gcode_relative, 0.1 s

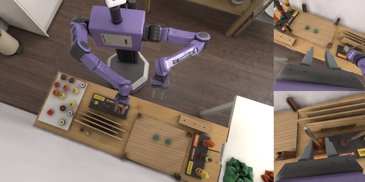R 572 67 86, 65 -15 -74, -22 -98 0, 38. L 473 301 249, 67 0 -74, 0 -100 0, 39. Base. Camera 701 207 1303, -23 -3 -97, -12 99 0

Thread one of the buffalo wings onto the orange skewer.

T1 G91 G1 X0.0 Y0.0 Z0.0 A0.0 B0.0 C0.0 S33.8
